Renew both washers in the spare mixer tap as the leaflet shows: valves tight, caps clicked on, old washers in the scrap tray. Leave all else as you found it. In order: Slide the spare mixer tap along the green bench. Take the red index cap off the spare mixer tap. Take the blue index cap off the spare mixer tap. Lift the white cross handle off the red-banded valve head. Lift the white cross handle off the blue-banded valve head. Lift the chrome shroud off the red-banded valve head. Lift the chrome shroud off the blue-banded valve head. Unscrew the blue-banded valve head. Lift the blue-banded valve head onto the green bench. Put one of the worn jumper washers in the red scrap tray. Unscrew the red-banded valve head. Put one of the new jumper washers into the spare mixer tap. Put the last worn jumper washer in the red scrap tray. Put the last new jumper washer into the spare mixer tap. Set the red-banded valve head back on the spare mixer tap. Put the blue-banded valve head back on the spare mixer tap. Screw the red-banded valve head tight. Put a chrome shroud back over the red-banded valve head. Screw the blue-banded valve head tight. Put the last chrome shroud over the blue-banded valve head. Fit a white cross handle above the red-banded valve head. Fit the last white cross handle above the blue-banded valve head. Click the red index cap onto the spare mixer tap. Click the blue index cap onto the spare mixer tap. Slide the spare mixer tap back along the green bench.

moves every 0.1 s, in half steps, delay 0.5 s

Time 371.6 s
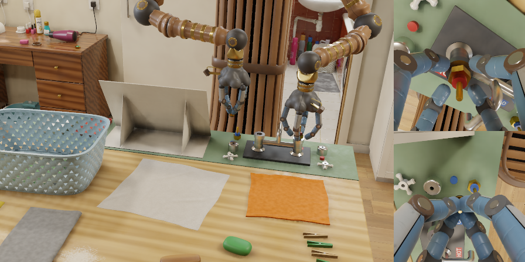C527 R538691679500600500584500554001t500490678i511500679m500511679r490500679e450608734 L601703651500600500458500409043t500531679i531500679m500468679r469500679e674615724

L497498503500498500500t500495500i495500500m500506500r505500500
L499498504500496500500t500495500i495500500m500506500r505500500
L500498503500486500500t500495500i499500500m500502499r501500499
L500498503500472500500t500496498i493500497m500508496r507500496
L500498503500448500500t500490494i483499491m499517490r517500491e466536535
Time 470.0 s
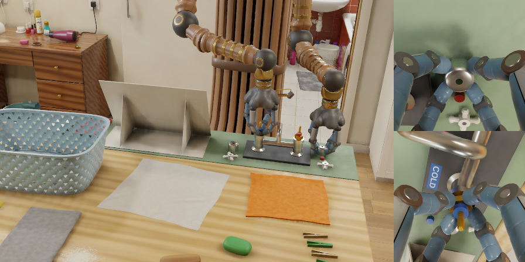C527 R564704660500600501434501425020t500479677i523495678m509519677r482505677e490620732 L627721658500600500584500555034t500528679i528500679m501475679r475500678e616641761

R501496498500502500500t500499500i501500500m500501500r499500500 Lt502488494
Rt500499500r499500500 Lt502488494
R503498500500500500500t500499500i501501500m499502500r498500500 Lt502488494
R502498501500498500500t500499499i502501499m499502499r499500499 Lt502488494
R500496500t500494499i506501500m497509500r492499499 Lt502488494
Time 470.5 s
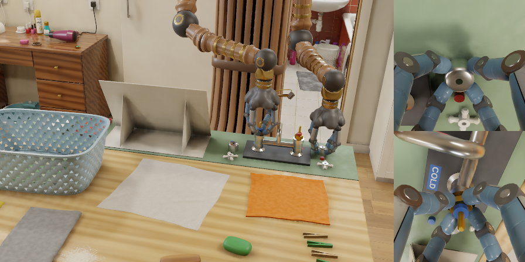C527 R564704660500600500433500426021t500479677i524495678m509519677r482505677e489619732 L627721658500600500584500555034t500528679i528500679m501475679r475500678e616641761

R499488502t500486500i512503501m494515501r484496500 Lt502488494
R499478504t500480500i517503501m493519501r477495500 Lt502488494
R499464504t500485501i514503501m495516501r482496501 Lt502488494
R499450502498498499500t500493501m497510500r490498501 Lt502488494
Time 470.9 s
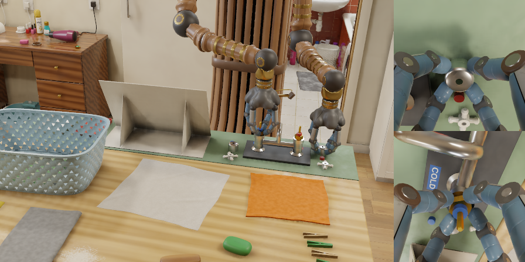C527 R564704660500600501433500426026t500476678i525495678m509522678r478505678e490619731 L627721658500600500584500555034t500528679i528500679m501475679r475500678e616641761

R495434503500490500500r497500501 Lt502488494
R483430504502478501500i501501500r500500501e473486483 Lt502488494i485499493
R452448508500454500500m499501501e448488491 Lt502488494
R425478513500432500500e432492507 Lt502488494
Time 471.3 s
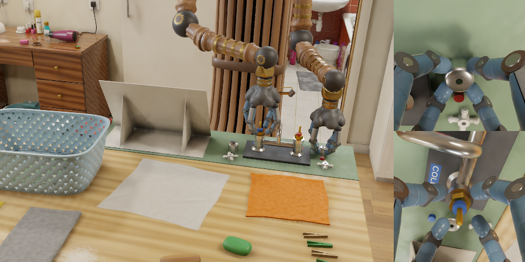C527 R564700660500600501433500425058t500459678i538498679m503537678r461501678e489619731 L627721658500600500584500555034t500528679i528500679m501475679r475500678e616641761

R418514515502424501500e432494514 Lt502488494
R425544513502424501500e441492512 Lt502488494
R440568510502424501500e455490507 Lt502488494
R457578509502424501500e470488499 Lt502488494
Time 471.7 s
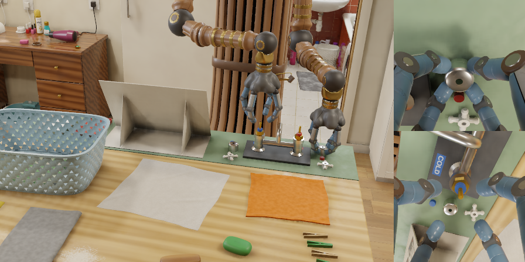C527 R561687660500600500444500417069t500456679i544500679m501544678r455500679e485618730 L627721658500600500584500555034t500528679i528500679m501475679r475500678e616641761

R474576507502430501500e486490491 Lt502488494
R486568504500442500500e497490487 Lt502488494
R493556505500456500500 Lt502488494
R496540505500470500500 Lt502488494
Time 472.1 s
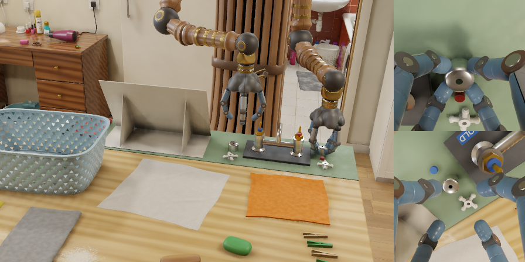C527 R545692662500600499497499400069t500456679i544500679m500545679r456500679e470617733 L627721658500600500584500555034t500528679i528500679m501475679r475500678e616641761

R499518502 Lt502488494i485498493
R499502502498498499500 Lt502488494
Lt502488494
R497498503500500500500 Lt502488494
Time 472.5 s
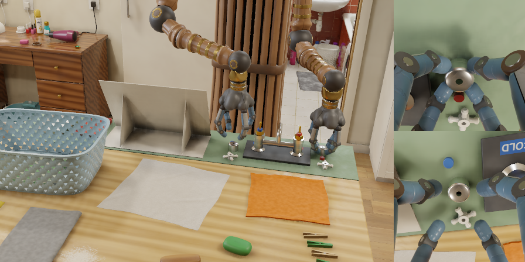C527 R540709663500600500545500411069t500456679i544500679m500545679r456500679e466615732 L627721658500600500584500555034t500528679i528500679m501475679r475500678e616641761

R499502502t500503500i496500500m500496500r504500500 Lt502488494
R499514502t500505500i495500500m500494500r505500500 Lt502488494
R499526502i495500500m500494500r505500500 Lt502488494
R499532502t500505500i495500500m500494500r505500500 Lt502488494
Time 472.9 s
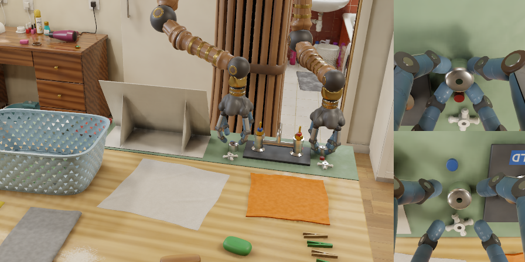C527 R540713663500600500554500416069t500456679i544500679m500545679r456500679e467614732 L627721658500600500584500555034t500528679i528500679m501475679r475500678e616641761

R500530503t500505500i495500500m500494500r505500500 Lt502488494
R499522504t500505500i495500500m500494500r505500500 Lt502488494
R497510503t500505500i494500500m500494499r505500500 Lt502488494
R499502502t500505500i494500500m500494499r505500500 Lt502488494
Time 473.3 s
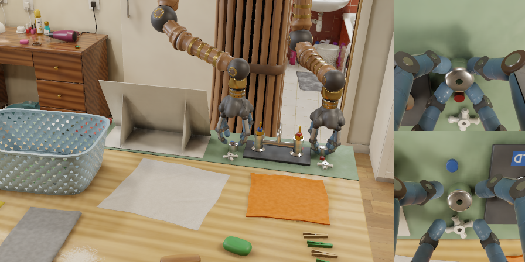C527 R540715663500600500554501416062t500459679i540500679m500541679r459500679e467615732 L627721658500600500584500555034t500528679i528500679m501475679r475500678e616641761

R499500502498498499500t500505500i494500500m500494500r506500500 Lt502488494
Rt500505500i494500500m500495500r506500500 Lt502488494
R499498502500498500500t500505500i494500500m500495500r506500500 Lt502488494
Rt500502500i494500500m500499500r506500500 Lt502488494
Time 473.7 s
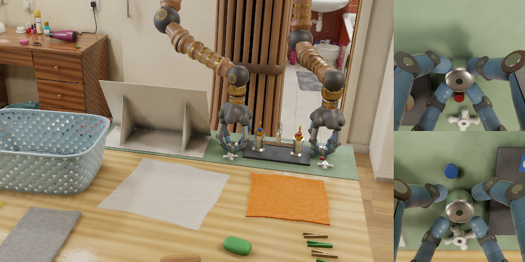C527 R540721663500600500554501416049t500465679i535500679m500534679r465500679e470616732 L627721658500600500584500555034t500528679i528500679m501475679r475500678e616641761

Rt500504498i493500497m500493497r506500497 Lt502488494
Rt500510495i483500491m500483492r516500492 Lt502488494m499520489r521502489
Rt500517491i475500485m500475486r525500485 Lt502488494
R499496504t500518490i473500484m500474485r526500484 L499496502t502488494
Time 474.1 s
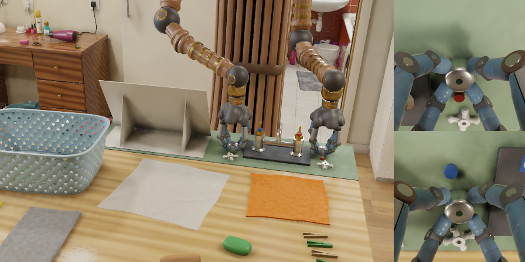C527 R540721663500600500555500416038t500471679i529500680m500529679r471500679e470616732 L627721658500600500584500555034t500528679i528500679m501475679r475500678e616641761

R499490504i474500485r526500485 L499490502t502488494
R499484502t500517491 L497482503t502488494m499519490
R499470502 L499468504t502488494
R500454503e482488490 L496452502t502488494
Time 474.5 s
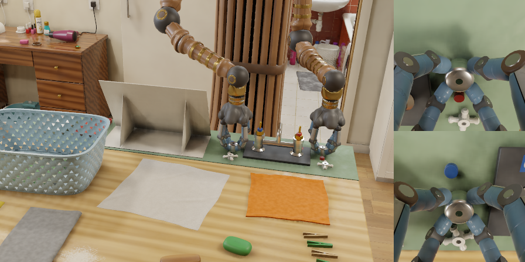C527 R540721662500600500555500416035t500472679i527500679m500527679r473500679e470616732 L627721658500600500584500555033t500528679i528500679m501475679r475500678e616641761

R503436503 L486436499t502488494
R510422500 L474424497t502487493i483498492m499520489r522501488
R523416498 L459418493t502485492i481498491m499523487r524501486
R538416498e508476468 L449418489t502483491i478498489m499525485r527501484
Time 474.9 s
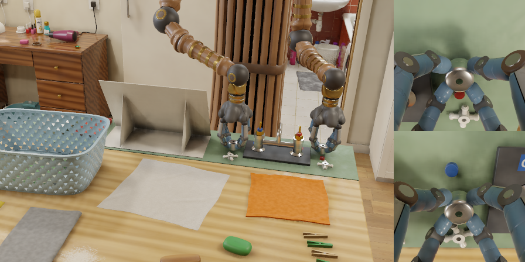C527 R540719662500600500555500416033t500473678i526500679m500526678r473500678e470616732 L627719658500600500584500555034t500528679i528500679m501475678r475500678e616641761

R553422495502502501500e521472458 L440422487t502483491i477498488m499526484
R560432493e534474458 L436428486t502483491r527501484
R566448495e542478462 L433438487t502483491m499526485
R565462494e544482469 L438454488t502483491
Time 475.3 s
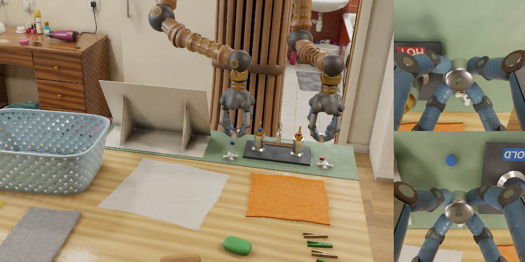C527 R541704662500600499555500416033t500473678i526500679m500526678r473500678e465613731 L623704657500600500584500555033t500528678i528500679m501475678r475500678e616641762

R554482497i474498485m501476486e542488475 L449484492t502483491
R538496498498502499500e531492484 L465504495500502500500t502485493i481498491m499522488r524501487
R518500500 L483506499t502488494i485498493m499519490r520501489
L493500502t502488494
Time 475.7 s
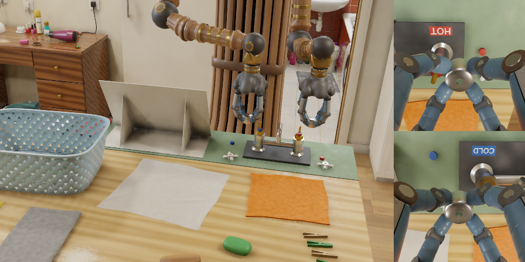C527 R553688661499600500554500416033t500473678i526500679m500526678r473500678e469608723 L610688654500600500584500555033t500528678i528500678m501475678r475500678e613641757

Lt502488494
Lt502488494
R499502502 L500500503t502488494
R499514502 L499512502t502488494
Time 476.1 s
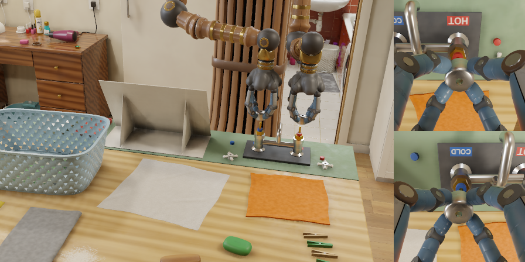C527 R564685659499600500553501415033t500473678i526500679m500526678r473500678e478606718 L601685651500600500584500554033t500528678i528500679m501475678r475500678e611641752

R499526502 L497526500t502488494
R499536502 L497534500t502488494
R500536503 L499536502t502487493i483498492m499520489r522501488
R499526504 L499524502t502485493i481498491m499522488r524501487
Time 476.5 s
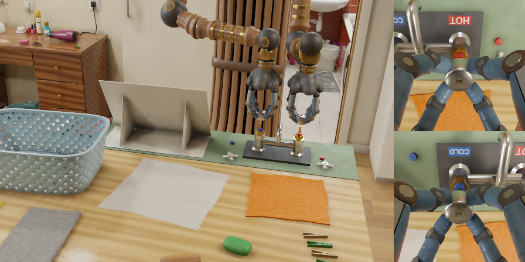C527 R564685660500600500553500415033t500473678i526500679m500526678r473500678e478606718 L601685651500600500584500554033t500528678i528500679m501475678r475500678e611641752

R499514504 L499512504t502483492i478498489m499525486r526501485
R497508503 L499508504t502482491i477499488m499526485r527501484
R497508503 L499508502t502488494i485498493m499519490r520501489
L499504502t502488494
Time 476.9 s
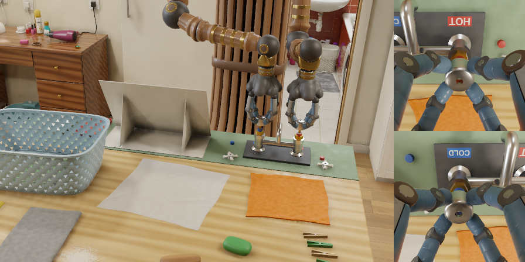C527 R564692659500600500553500415033t500473678i526500679m500526678r473500678e480607719 L601692651500600500584500554033t500528678i528500679m501475678r475500678e611641753

R500500503 Lt502488494
Lt502488494
Lt502488494
R499500502 L499500502t502487494
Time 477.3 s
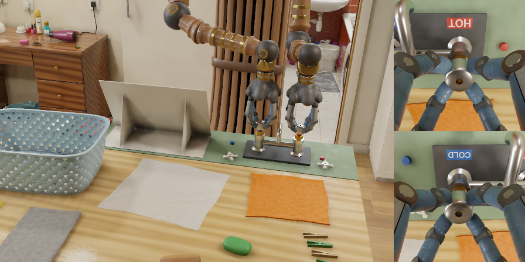C527 R564696659500600500553500415033t500473678i526500679m500526678r473500678e481608720 L601696651500600500584500554033t500528678i528500678m501475678r475500678e612641754

R499506502 L499506502t502487494
R499512502 L499512502t502487494
R497518503 L499518504t502487494
R497520503 L499520504t502487494m499518490
R499514504m501476487 L499514502t502487494
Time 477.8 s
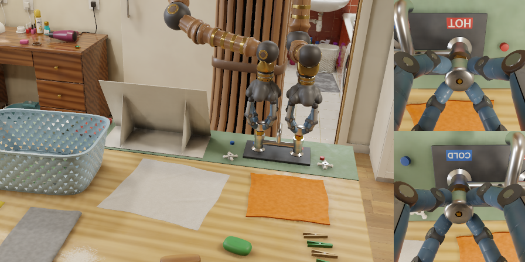C527 R564696659500600500553500415033t500473678i526500679m500526678r473500678e481609720 L601696651500600500584500554033t500528679i528500679m501475678r475500678e612641754

R500508503 L499506502t502487493i483499492m499520489r521501488
Lt502487494i484499493m499519491r520501490
Lt502487494
Lt502488494
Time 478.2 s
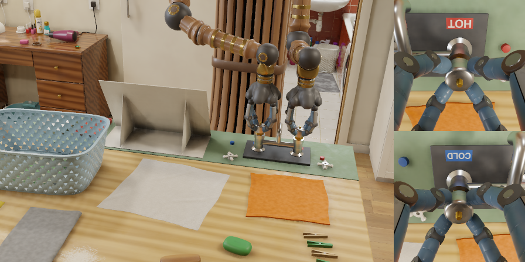C527 R564699659500600500553500415033t500473678i526500679m500526678r473500678e482609721 L601699651500600500584500554033t500528679i528500679m501475678r475500678e612641754

Lt502488494m499519490r520501489
R497500503t500512494i481499490m501483492r518500491 Lt501491496i489499495m499513493r515501493
R497500503500498500500t500504499i494500498m500495498r506500498e498494493 Lt500497499i497500499m500504498r504500498
Rt500499500i501500500m500501500r499500500 Lt500501500i501500500m500499500r499500500
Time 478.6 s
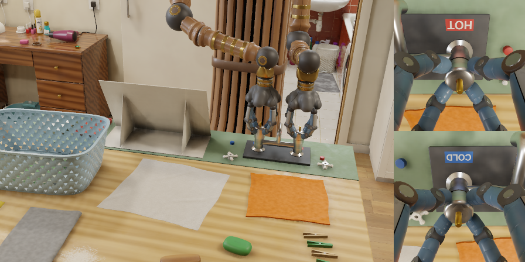C527 R564702659500600500553500415033t500473678i526500679m500526678r473500678e483610721 L601701651500600500584500554033t500528679i528500679m501475678r475500678e612641754

R497500503500498500500t500499500i501500500r499500500 L500500503500502500500t500501500i501500500m500499500r499500500
R497500503500498500500t500498499i502500499m500501499r499500499 Lt500502500i502500500m500498500r499500500
R499500502500498500500t500498499i502500499m500502499r498500499 L497498503500502500500t500502500i502500500m500498500r498500500
R499498502500498500500t500493500i508500500m500507500r494500500 L497496503t500507500i506500500m500492500r492500500
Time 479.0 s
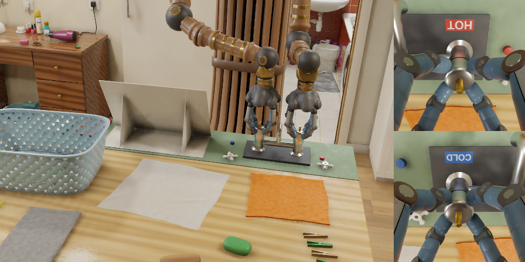C527 R564702659500600500554500416034t500473678i526500679m500526678r473500679e483610721 L601701651500600500584500554034t500529679i528500679m501475679r475500678e612641754

R499488502t500493500i509500500m500509500r492500500 L499488502500502500500i506500500m500491500r490500500
R497478503t500495501i507500501m500507501 L500478503t500504500r492500500
R497462503i503500500r497500500 L499464504r496500500
R496450502 L500452500
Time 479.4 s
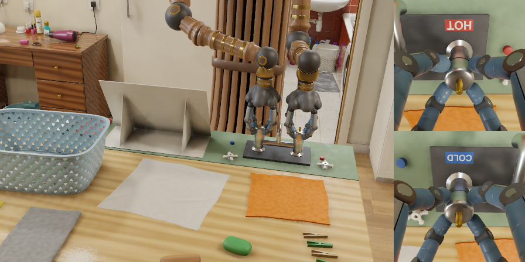C527 R564702659500600500555500416038t500470678i529500679m500529678r471500679e483609720 L601702651500600500585500553039t500531679i531500679m501472679r473500679e612641754

R485440496500496500500 L509440492m499499500
R470444489500490500500e470476486 L522444482500502500500
R445474476500486500500e463478488 L543474466
R425508465502484501500 L559510453501504498500
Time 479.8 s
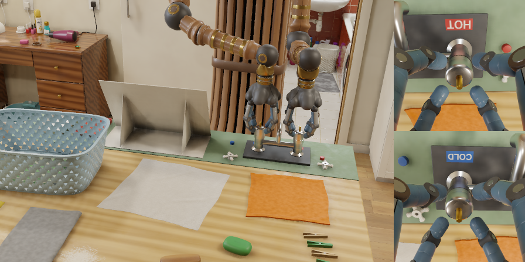C527 R564699659500600500556500417053t500463679i537500679m500536679r463500678e482609720 L601698651500600500585500552053t500537679i536500679m501464679r464500679e612641754

R421534464503482500500 L563536451501504498500
R427546466500482500500 L559548453498504499500
R436560474500482500500 L550560461498504499500
R448568481500482500500 L543568470498504499500
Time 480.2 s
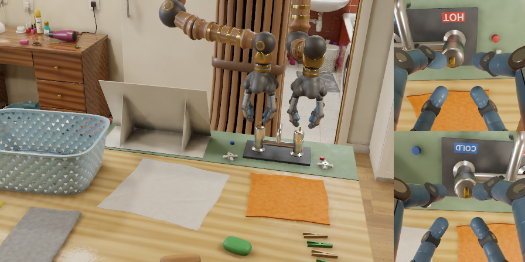C527 R560687657500600499560499420054t500463679i537500679m500537679r463500678e477606718 L604687648499600499586501551054t500537679i537500679m500463679r463500679e611641751

R462570487497484500500e510502500 L529572480
R475566493497486500500e517502498 L517568488497502497500
R487556497497488500500 L508556496497502497500
R496542502 L502540501497502500500
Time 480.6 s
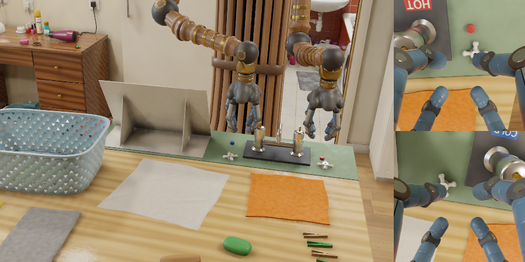C527 R543696649500600501570501429054t500463679i537500679m500537679r463500679e470604719 L618696637500600501587500549054t500537679i537500679m500463679r463500679e609640741

R497520503498498499500 L499520504
L499506504498500499500
hold
hold
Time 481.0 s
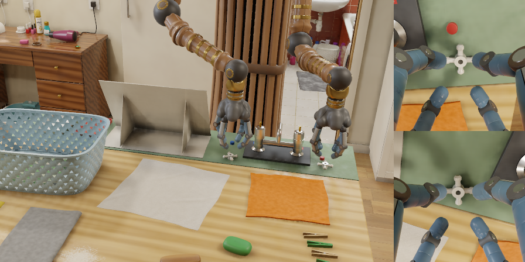C527 R536711645500600501578501438054t500463679i537500679m500537679r463500679e471605719 L624711632500600501588500547054t500537679i537500679m500463679r463500679e609639735

R500510503t500504500i497500500m500497500r503500500 L499510502500498500500t500496500i496500500m500504500r503500500
R500522503t500505500i495500500m500495500r504500500 L499522502500494500500t500494500i494500500m500506500r505500500
R500528503t500505500m500495500r504500500 L499526502
R499526502499500502500t500505500i495500500m500495500r504500500 L499526502t500494500i494500500m500506500r505500500
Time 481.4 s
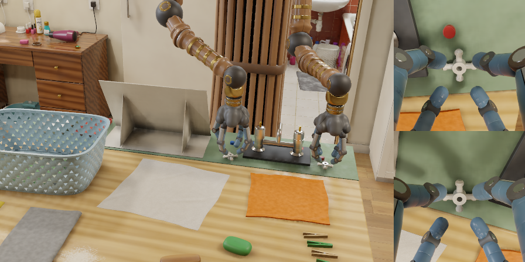C527 R536716645500600500579500439054t500463679i537500679m500537679r463500679e473606720 L624716632500600500589500546054t500537679i537500679m500463679r463500679e609639736

R499518504t500505500i495500500m500495500r504500500 L499518502t500495500i494500500m500506500r505500500
R497508503t500505500i495500500m500495500r504500500 L499508504t500494500i494500500m500506500r505500500
R499502502t500505500i495500500m500494500r504500500 L497502503498498499500t500494500i494500500m500506500r505500500
R500500503500498500500t500505500i495500500m500494500r504500500 Lt500494500i494500500m500506500r505500500
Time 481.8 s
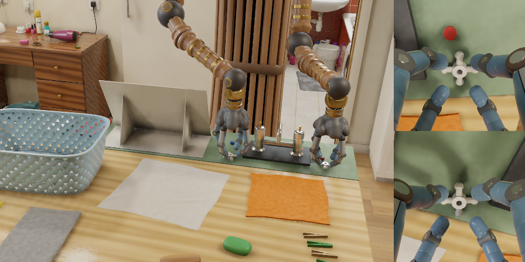C527 R536719645500600500579500439047t500467679i534500679m500534679r466500679e475607720 L624719632500600500587500549046t500533679i533500679m500467679r466500679e609639735

Rt500505500i495500500m500494500r505500500 L499498502500498500500t500494500i494500500m500506500r505500500
R499498502500498500500t500505500i495500500m500494500r505500500 Lt500494500i493500500m500506500r506500500
Rt500505500i495500500m500494500r505500500 Lt500494499i493500499m500507499r506500499
Rt500505500i494500500m500494500r505500500 Li493500499m500507499r506500499
